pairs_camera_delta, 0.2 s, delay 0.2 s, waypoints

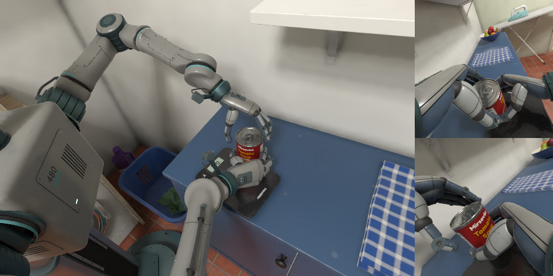R 125 41 641, 15 -42 90, 98 -2 -18, 69, tips 15 6 123, 21 91 122, 3 89 123, -13 88 119, -28 88 105. L 113 0 606, 18 89 42, -95 4 32, 90, tips 15 5 122, 21 -99 120, 4 -100 123, -12 -100 120, -28 -98 100. Camera 600, -15 -68 -72

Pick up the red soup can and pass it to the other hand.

R: position x=-2 y=-1 z=-1 rotation rx=+0.1 ry=+0.5 rz=+0.2 grip=-14 thumb thumb_x=+3 thumb_y=+44 thumb_z=-12 index index_x=+0 index_y=-19 index_z=+2 middle middle_x=+1 middle_y=-15 middle_z=-2 ring ring_x=+1 ring_y=-7 ring_z=+0 | L: position x=+1 y=+7 z=+7 rotation rx=+0.0 ry=+0.1 rz=-0.1 grip=-12 thumb thumb_x=+0 thumb_y=-8 thumb_z=+0 index index_x=+0 index_y=+1 index_z=+0 middle middle_x=+0 middle_y=+8 middle_z=+0 ring ring_x=+0 ring_y=+7 ring_z=+0 little little_x=+0 little_y=+6 little_z=+3
